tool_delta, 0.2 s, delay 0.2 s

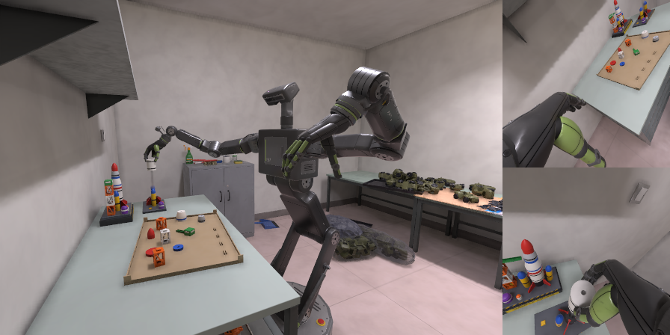R -623 166 1410, -9 93 -36, -95 3 32, 45, tips 15 15 124, 24 76 125, 7 75 125, -10 42 56, -22 42 51. L 143 94 529, -1 100 0, 100 1 -6, 96, tips 15 12 123, 21 -106 124, 4 -106 125, -13 -107 122, -28 -104 102. Base. Camera 459, 0 15 99, 100 0 0

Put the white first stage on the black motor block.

R490500526500500500485t502523496i499489498m500489497r500499501l500500500 L500500500500500500500 B500500500
